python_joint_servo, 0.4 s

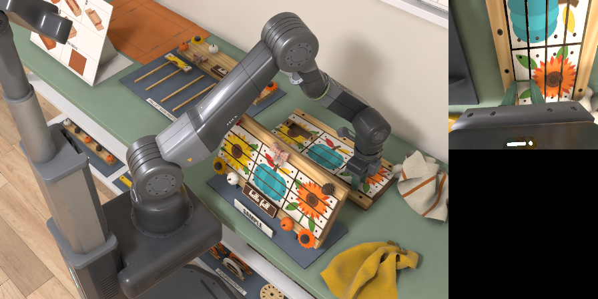R joints 17 57 76 -1 46 65, 581 -232 41, 0 -1 -100, 99 14 0, 27. Torso joints 494. Base. Camera -300 -776 1229, 40 55 -73, 79 -61 -2
arm.servo_j([0.301, 1.003, 1.325, -0.009, 0.807, 1.135])
arm.gripper.move(0.027)
torso.move(0.494)
base.move(0.000, 0.000, 0.000)

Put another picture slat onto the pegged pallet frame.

arm.servo_j([0.300, 0.998, 1.324, -0.009, 0.812, 1.136])
arm.gripper.move(0.042)
